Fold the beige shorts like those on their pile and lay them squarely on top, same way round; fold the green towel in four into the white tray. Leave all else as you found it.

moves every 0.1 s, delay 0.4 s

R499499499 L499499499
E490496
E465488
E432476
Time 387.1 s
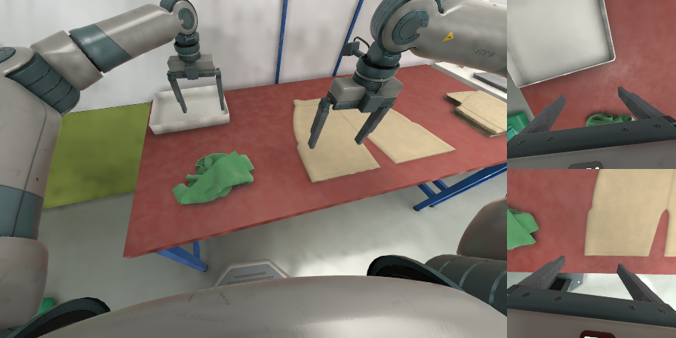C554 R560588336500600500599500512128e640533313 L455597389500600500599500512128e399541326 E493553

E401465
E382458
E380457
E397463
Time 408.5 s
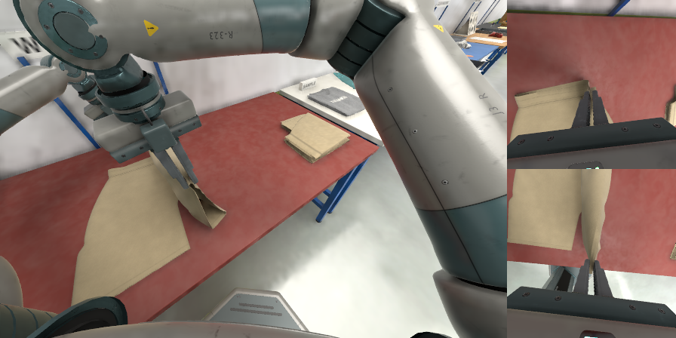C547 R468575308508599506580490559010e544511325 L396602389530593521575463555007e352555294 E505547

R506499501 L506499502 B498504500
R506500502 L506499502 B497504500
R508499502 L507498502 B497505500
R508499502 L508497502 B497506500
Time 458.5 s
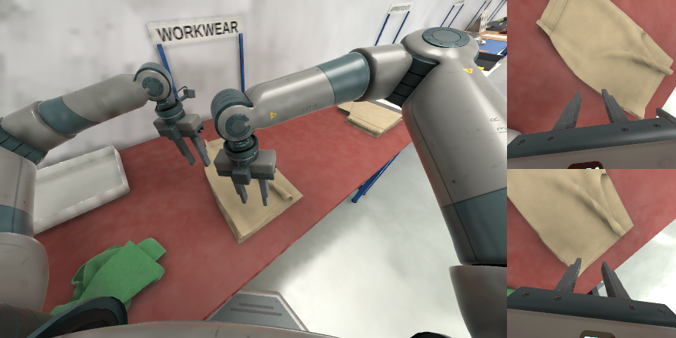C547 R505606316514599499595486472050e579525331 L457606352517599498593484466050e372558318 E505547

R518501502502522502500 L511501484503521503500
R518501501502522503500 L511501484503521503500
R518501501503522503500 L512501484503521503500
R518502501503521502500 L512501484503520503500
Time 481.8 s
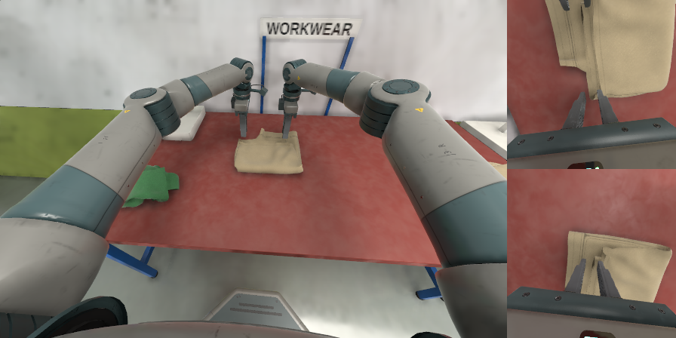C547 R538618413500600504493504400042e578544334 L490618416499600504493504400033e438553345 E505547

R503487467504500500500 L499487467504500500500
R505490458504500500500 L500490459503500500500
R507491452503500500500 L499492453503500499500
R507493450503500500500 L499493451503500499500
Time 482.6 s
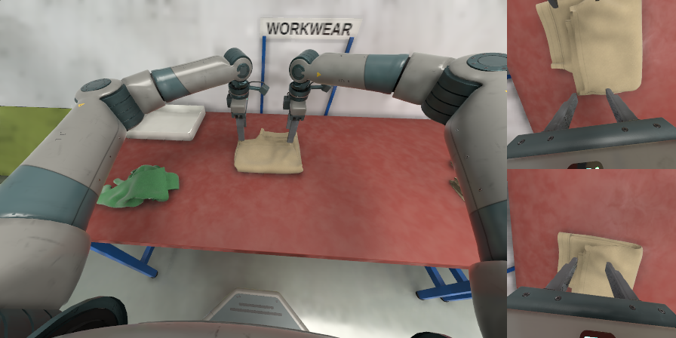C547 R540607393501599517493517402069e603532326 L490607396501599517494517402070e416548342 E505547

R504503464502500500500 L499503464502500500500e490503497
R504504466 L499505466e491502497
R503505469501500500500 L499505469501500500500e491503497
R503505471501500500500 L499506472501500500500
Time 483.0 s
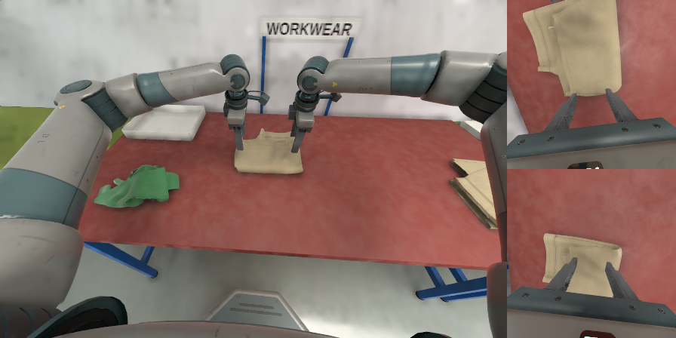C547 R542607379501598520493521402069e613529320 L490607382501598521494521402070e409549340 E505547

R502504475502500499500 L499504475501500500500
R502504478 L499504478501500500500
R502503484 L499503485
hold
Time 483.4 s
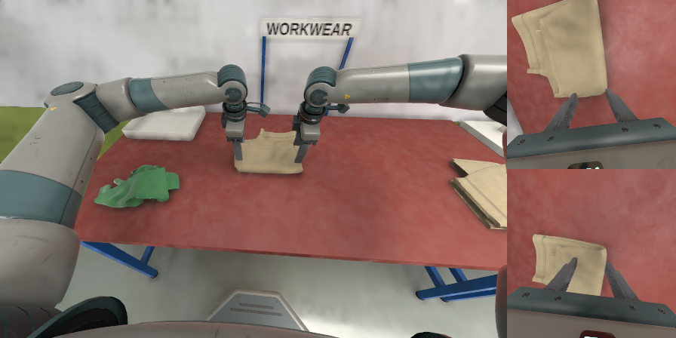C547 R543608368501597523493523403069e618528317 L489608371501597523494523403070e406549339 E505547

hold
hold
hold
R499503501500500501489 L501503500500500500489
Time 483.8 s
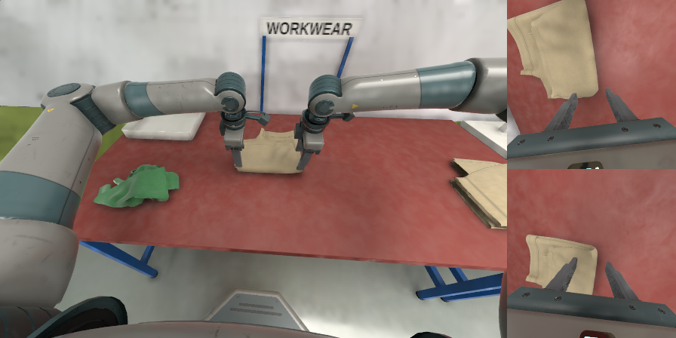C547 R544610362502597524494524403069e620528316 L489609366501597524494524403070e405549339 E505547

R498507503499500501500 L502507502499500500500
R498512505498500501500 L502513504498501500500
R498515506497500500500 L503515505497501500500
R498518506497500500500 L503518505497500499500
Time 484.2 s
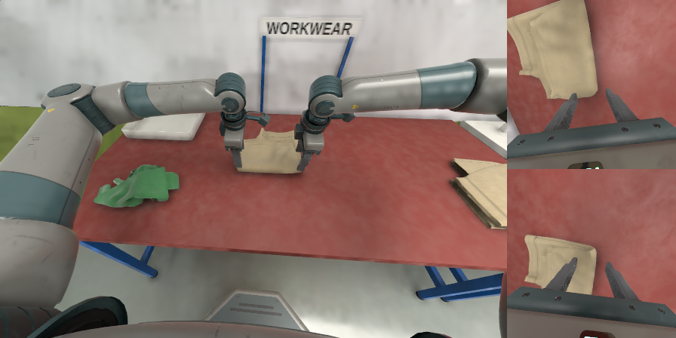C547 R544610362502597524494524403062e621528315 L489610366501597524494524403070e405550339 E505547

R498519506497500500500 L503519504497500499500
R499520505497500500500 L502520504497500500500
R499520505 L502520503
R499520504498500501500e494510506 L502519503498500500500
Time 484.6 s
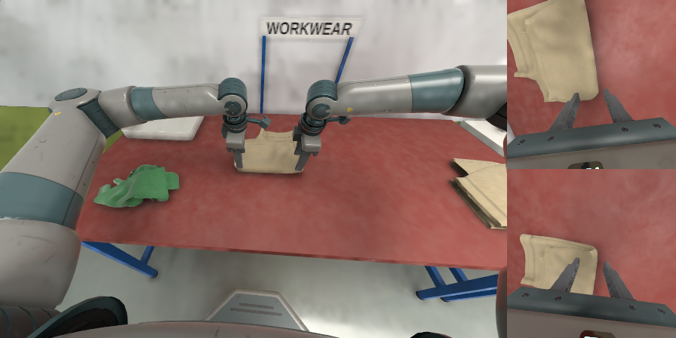C547 R543615364501598521493521402058e619531317 L490615367501598521493521402059e406553339 E505547

R499519503e496511505 L501518502
R500515502499500500500 L500515501499500500500
R500513500499500500500 L500514500499500500500
R500508500
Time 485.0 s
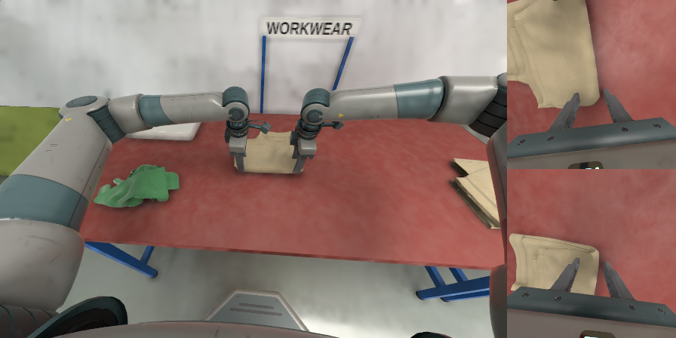C547 R543623366501599517493517402058e617536319 L491623369501598517493517402059e407558340 E505547

L500503500
hold
hold
hold
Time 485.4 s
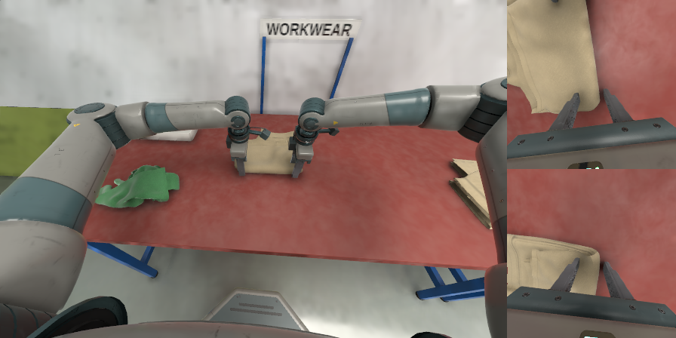C547 R543629367501599516493516401058e616540320 L491629369501599516493516401059e408561339 E505547

R500501499 L500501499
R500502499 L500502500
R500502500 L500502500
R500502500 L500502500
R500503500 L500503499
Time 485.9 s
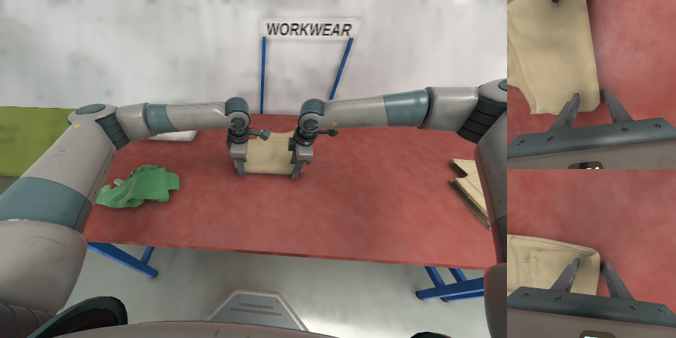C547 R543629367501599516493516401058e616540321 L491629370501599516493516402059e408561340 E505547

R500503499
R500503499
L500502499
hold
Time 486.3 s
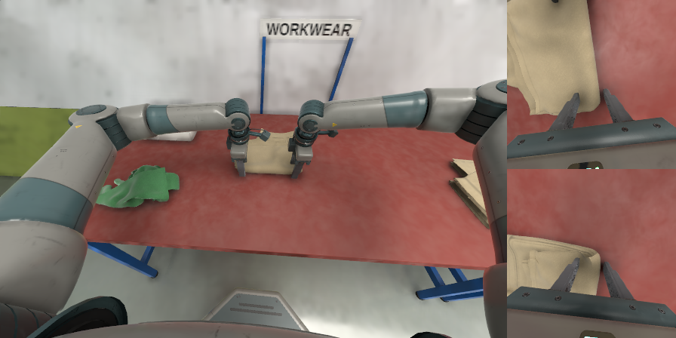C547 R543630367501599516493516401058e616541321 L491630370501599516493516402059e408562340 E505547

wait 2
R500503500500500500494 L500502500500500500494
R500503501 L500502501
R500502502501500500495 L500502501500500500494
R500502502 L500501502
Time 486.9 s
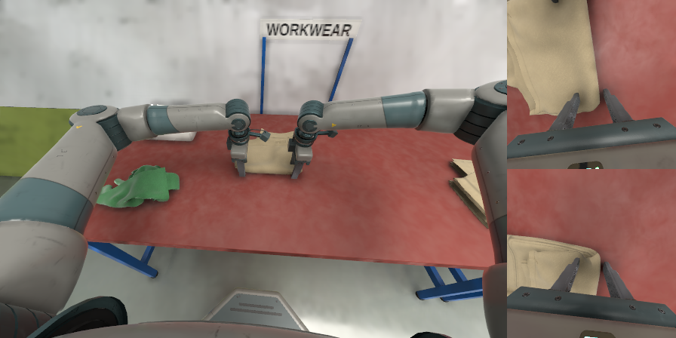C547 R543630368501599515493515401058e616541321 L491630370501599516493516402058e408562340 E505547

R500501502501500500493 L500501501499500500494
R500501503 L500502502
R500501502500500500494 L500502501499500500494
R500502502 L500502501
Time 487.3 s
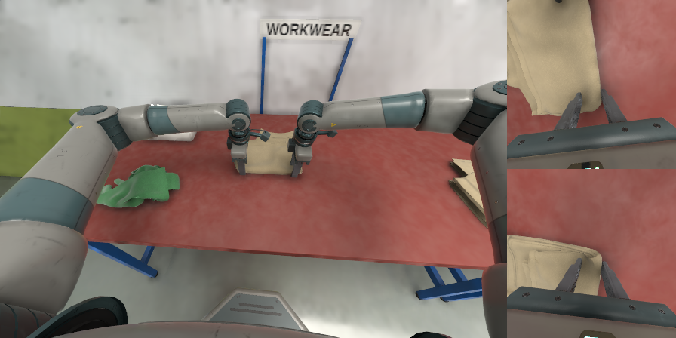C547 R543630368501599515493515401047e616541321 L491630371501599517493517402046e408562340 E505547

R501502502500500500493 L500502501500500500493
R501502502 L500502502
R501502502500500500494 L500502503500500500493
R501502502
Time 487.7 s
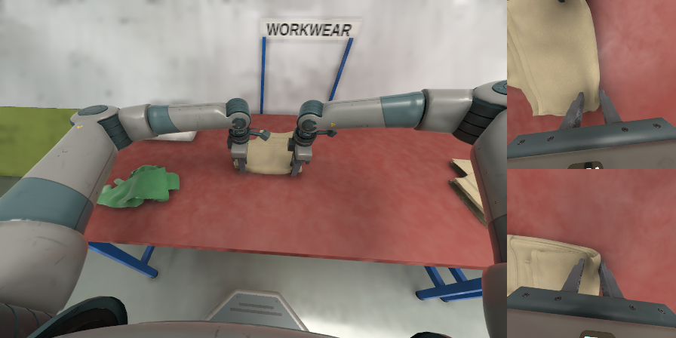C547 R543630369501599516493516401036e616541322 L491630372501599516493516402036e408562340 E505547

R501502502499500500493 L499502502499500500493
R500502502 L499502502
R500502502500500500490 L500503502499500500493
R501502502 L500503502
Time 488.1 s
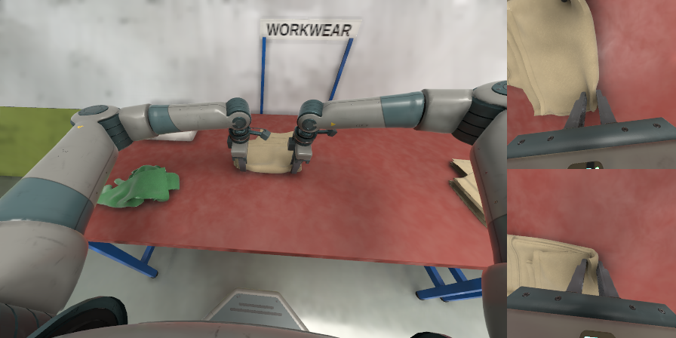C547 R543630370500599516493516402025e616541322 L492630373501599516493516402024e409562340 E505547

R501503502500500499492 L500503502500500500494
hold
R501503502499500499494 L499503502500500501495
R502503502499500500494 L499503503500500501495
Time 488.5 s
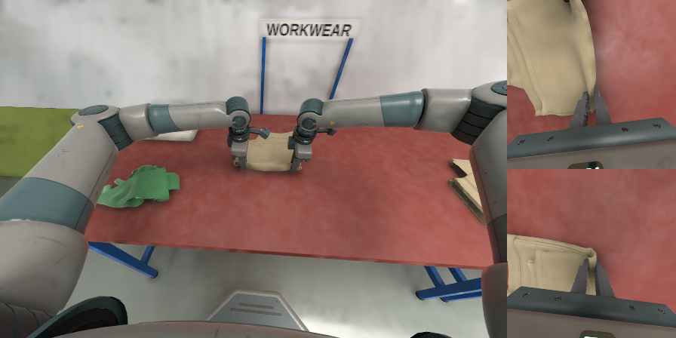C547 R543630371500599516493516402015e616541322 L492630374502599516493516402014e409562340 E505547

R502503502499500500494
R502503501 L499502501
hold
R501502500 L499503500
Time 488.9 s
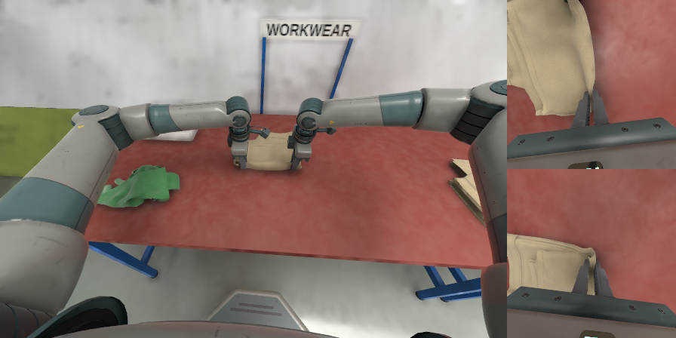C547 R543630372500599516493516401012e615541322 L492630374502599516493516402008e409562341 E505547

hold
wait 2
R501503499
hold
hold
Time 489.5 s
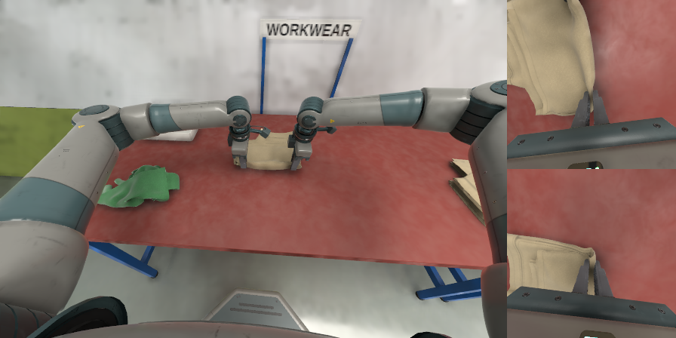C547 R543629372500599516493516401012e615541322 L492630375502599516493516402008e409562340 E505547

R501498503500500499500 L499497503499498501500
R502492506499499498500 L499491506498497501500
R502486508 L500485509
R501483509498499499495 L500482509498499501500
R500479509499500500495 L500479509
R500476509499500500495 L500476510498500500500
R501475510499500500500 L501475510
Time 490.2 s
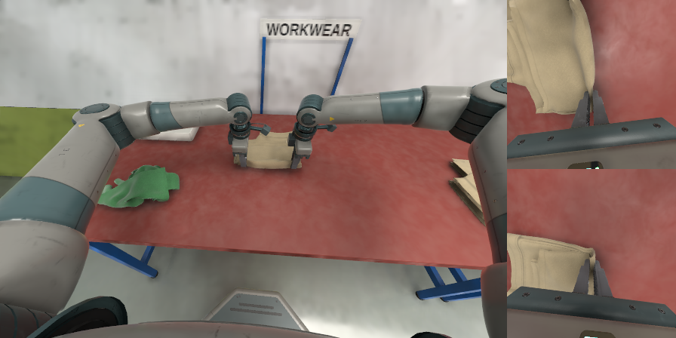C547 R543627373501599515494515401010e614540322 L492627376501599514495514401007e410560341 E505547

R501474510498500500500 L501474510498500500500
R500473510498500500500 L501473510
R500472509498500500500 L501472509498500501500
R500471508498500500500 L500471508
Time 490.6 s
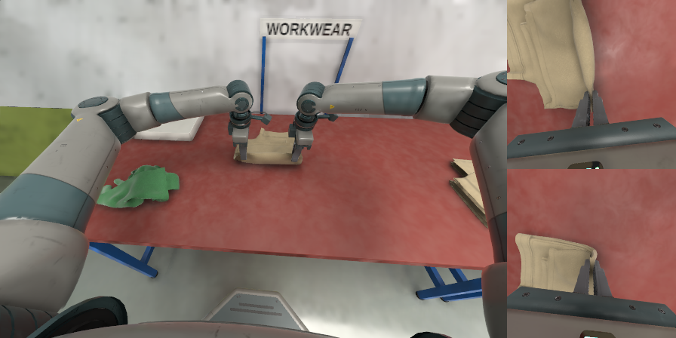C547 R543620377501599513495513401009e613536322 L492620380501599512495512401007e412556341 E505547

R500470507498500500500 L500470507498500500500
R500469506498500500500 L500470506498500500500
R500468504498500500500 L500468505498500500500
R500467502498500500500 L500467502498500500500e509482501
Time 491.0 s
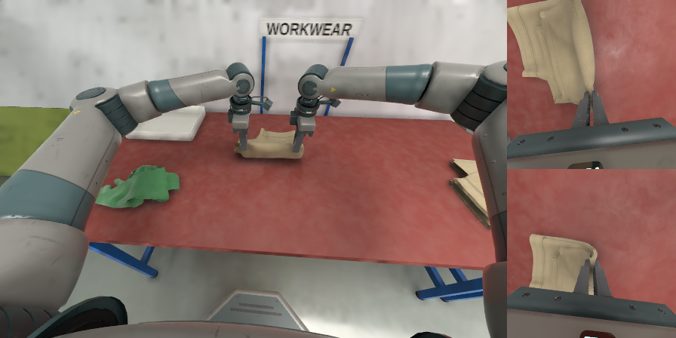C547 R544610380501599510495510401009e611533322 L492610383500600510495510401007e415551342 E505547

R500465500498500500500 L500465501498500500500e508480500
R499463498498501500500e490481499 L500463500498501500500e509478500
R498461496497502500500 L499460499498502500500
R497458494497503500500 L498458499498503501500e510474498
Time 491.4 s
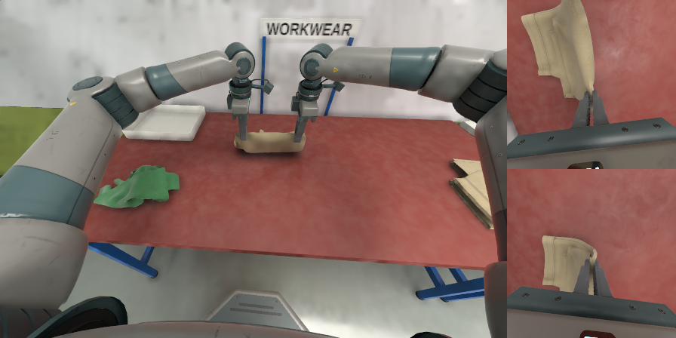C547 R544600382501600508494508400009e609528322 L492600385500600507495507400007e417545342 E505547

R496456493497503500500 L497456499498503501500e509467496
R496456492498504500500 L497456500497504501500e511466495
R495457490498505500500 L496457500497505500500e509466494
R494460489498506500500 L496460499498505500500e509468493
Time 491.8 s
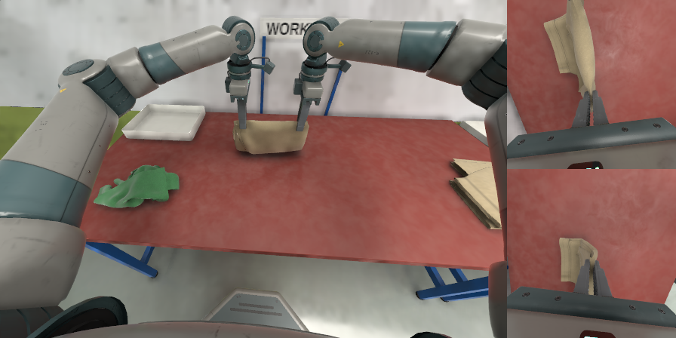C547 R543586382501600505493505400009e606520321 L492586386500600504493504400007e420537342 E505547

R493463489498506500500 L495463499499506500500e509471494
R493469488498506500500 L495468499499506500500e507475493
R493474488498506500500 L495474499499506500500e506477493
R492481488499506500500 L494481499499506500500e504483495
